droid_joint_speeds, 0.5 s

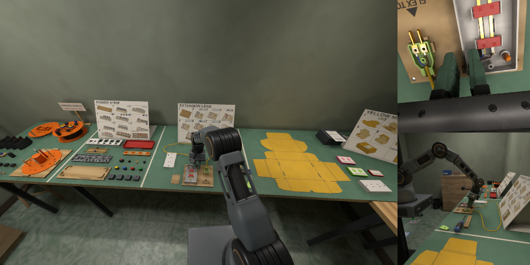R joints -15 52 82 8 64 16, 513 143 47, -34 4 -94, 11 99 0, 16. Torso joints 508. Base. Camera 25 162 744, 75 -4 -66, -6 -100 0

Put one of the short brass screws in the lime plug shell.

[0.34, -0.26, 0.35, -0.20, -0.48, -0.23, 0.83, 0.000, 0.000, 0.000, 0.000]
